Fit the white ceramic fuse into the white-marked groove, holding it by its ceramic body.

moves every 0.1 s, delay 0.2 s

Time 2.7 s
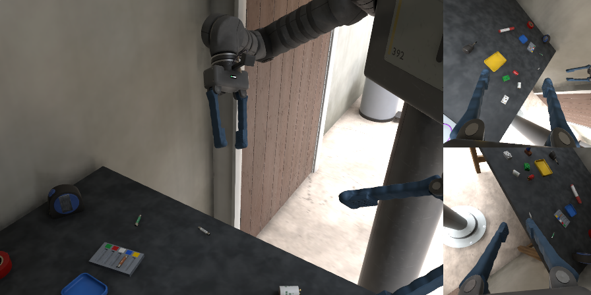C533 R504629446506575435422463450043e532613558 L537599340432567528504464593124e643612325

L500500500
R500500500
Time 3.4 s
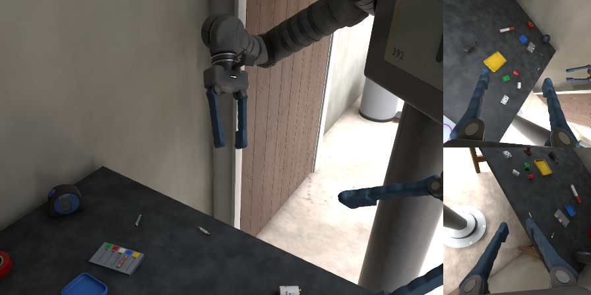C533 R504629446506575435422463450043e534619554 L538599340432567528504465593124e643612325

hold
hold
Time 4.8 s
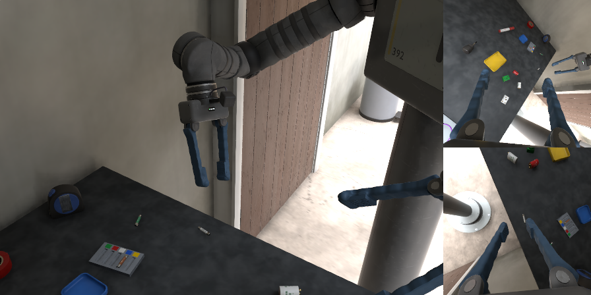C533 R493642423514592464428484432043e513607524 L538599340432568528504465593124e643612325

R491521484515496500500e486473461
R493518488512497500500e491478468
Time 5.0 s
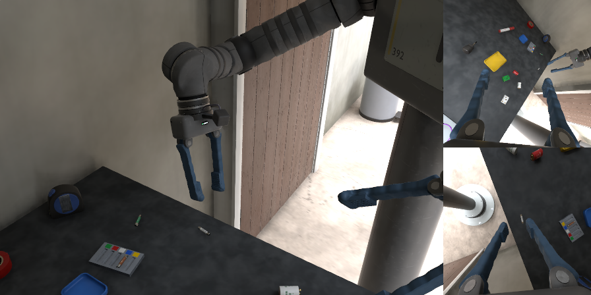C533 R491646420515596475430492429043e509602515 L538599340432568528504465593124e643612325

R495515491509497501500
R496512494506498501500
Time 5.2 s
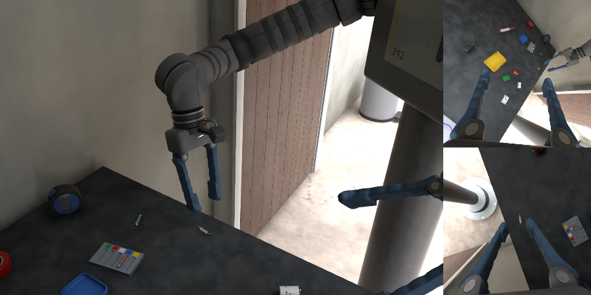C533 R489649418516597482431497427043e507597509 L538599340432568528504465593124e643612325

R497510496
R498506497
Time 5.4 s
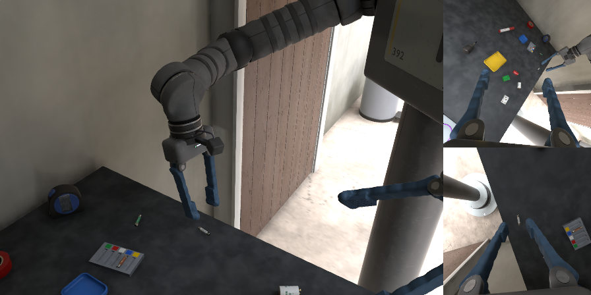C533 R489651417516598485432499426043e507595505 L538599340432568528504465593124e643612325

hold
hold
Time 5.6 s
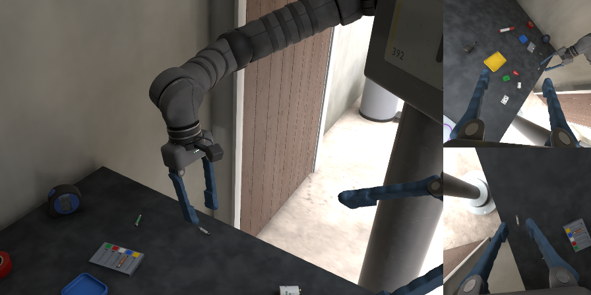C533 R488652417515598486433500426043e507595504 L538599340432567528504465593124e643612325

hold
hold
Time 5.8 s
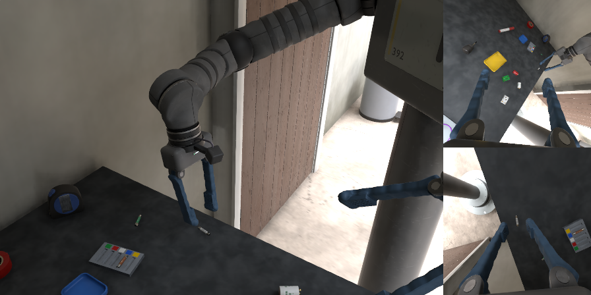C533 R488652416515598486433500426043e507596504 L538599340432567528504465593124e643612325

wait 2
R503506497500501500470
R507512495
R508518493500502500500
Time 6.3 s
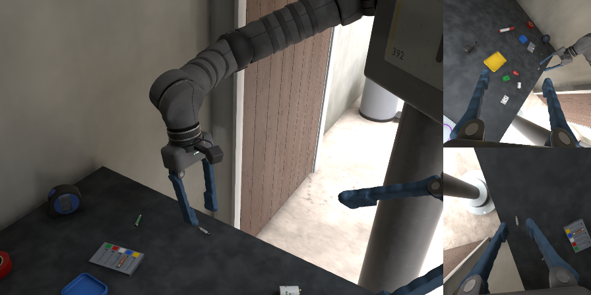C533 R488652416515598486432500426043e507596504 L538599340432567528504465593124e643612325

R507520494e503505497
R504519497
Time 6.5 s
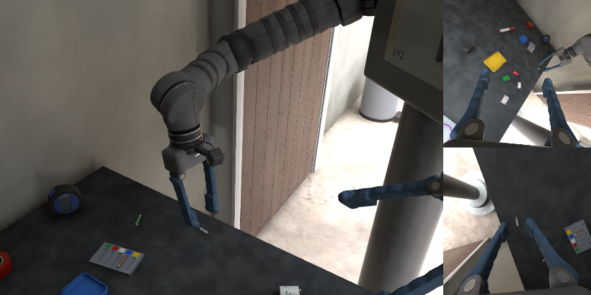C533 R490654415515598486432500427043e508598503 L538599340432567528504465593124e643612325

R502516499500501500500
R501512500
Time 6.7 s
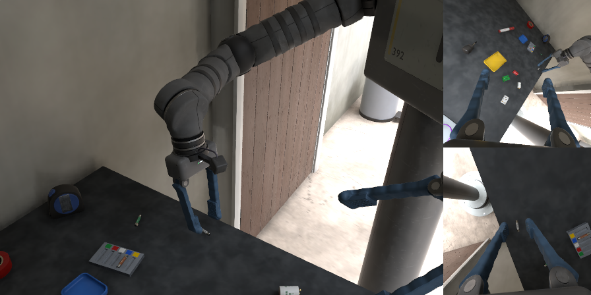C533 R491659414515598486431500428013e508598502 L538599340432567528504465593124e643612325

R500510500
hold
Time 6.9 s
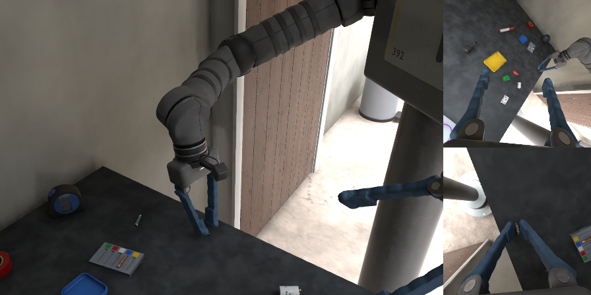C533 R491661414515598486431500428013e509599503 L538599340432567528504465593124e643612325

R500503500
hold
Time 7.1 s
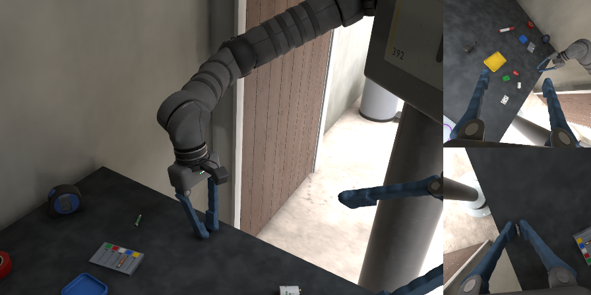C533 R491663414515598486431500428013e509600502 L538599340432567528504465593124e643612325

hold
hold
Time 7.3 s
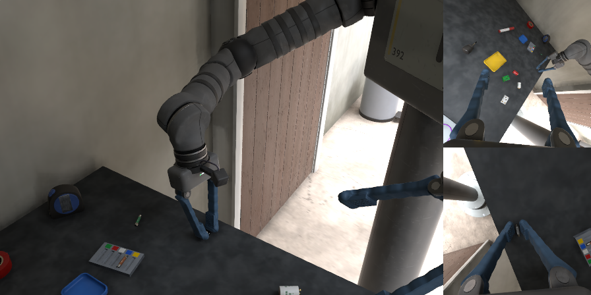C533 R491663414515598486431500428013e509600502 L538599340432567528504465593124e643612325

R500501500
R500502500
hold
hold
R500503500
R500503500500500500494
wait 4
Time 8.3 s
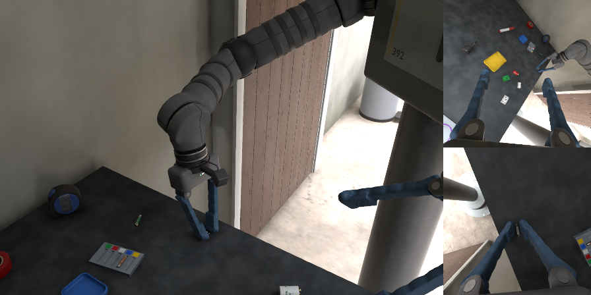C533 R491663414515598486431500428013e509600502 L538599340432567528504465593124e643612325

hold
hold
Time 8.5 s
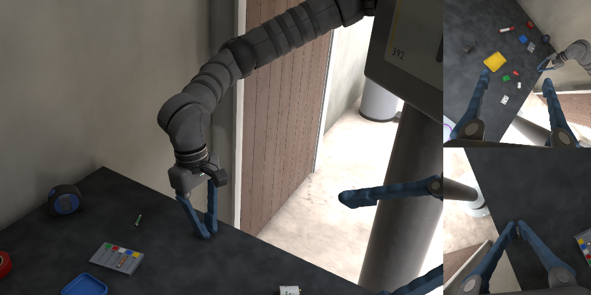C533 R491663414515598486431500428005e509600502 L538599340432567528504465593124e643612325

hold
hold
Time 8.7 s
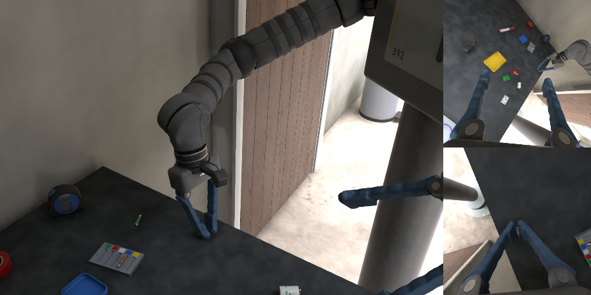C533 R491663414515598486431500428004e509600502 L538599340432567528504465593124e643612325

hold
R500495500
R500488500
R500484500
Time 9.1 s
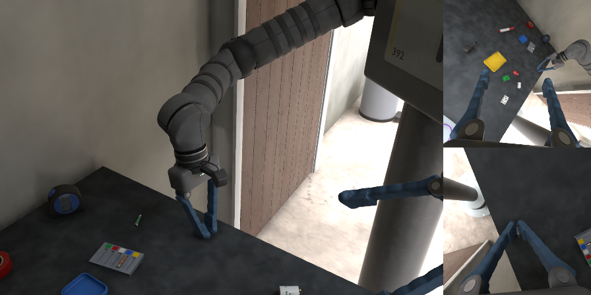C533 R491662414515598486431500428004e509600502 L538599340432567528504465593124e643612325

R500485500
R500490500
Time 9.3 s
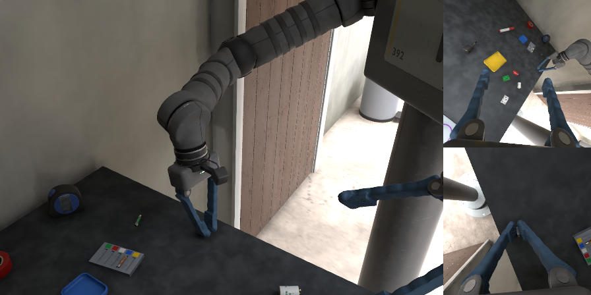C533 R491660414515598486431500428004e508598503 L538599340432567528504465593124e643612325

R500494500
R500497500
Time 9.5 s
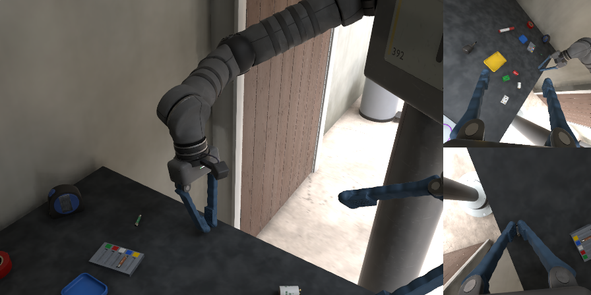C533 R491658414515598486431500428004e508597503 L538599340432567528504465593124e643612325

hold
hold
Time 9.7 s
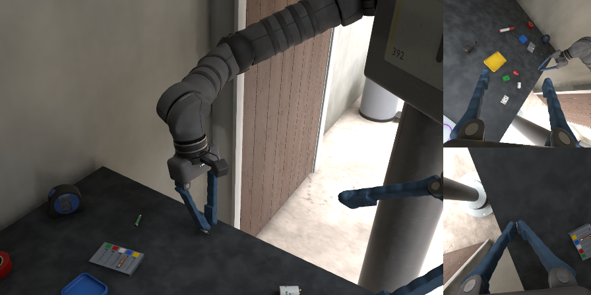C533 R491657414515598486431500428004e508597503 L538599340432567528504465593124e643612325

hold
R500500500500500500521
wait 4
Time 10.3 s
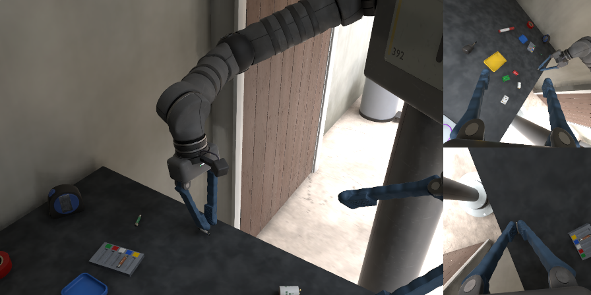C533 R491657414515598486431500428004e508597503 L538599340432567528504465593124e643612325

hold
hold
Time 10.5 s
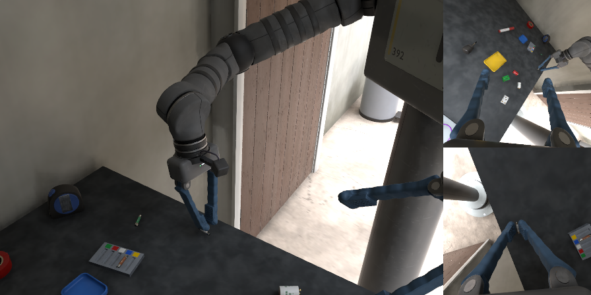C533 R491657414515598486431500428024e508597503 L538599340432567528504465593124e643612325

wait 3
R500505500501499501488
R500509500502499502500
